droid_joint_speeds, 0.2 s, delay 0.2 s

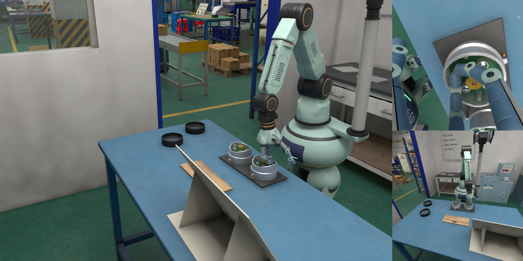R joints -16 24 127 16 29 50, 333 138 73, -11 13 -99, 66 -73 -17, 49, tips 0 -85 146, 6 0 143, -6 0 143. Torso joints 313. Base. Camera 1201 1089 749, -44 -81 -39, -88 48 0

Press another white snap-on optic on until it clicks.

[0.01, -0.06, -0.01, -0.03, 0.07, 0.03, 0.58, 0.000, 0.000, 0.000, -0.007, 0.004, -0.002, 0.006, 0.001, -0.002, 0.000, 0.000, 0.000, 0.00]
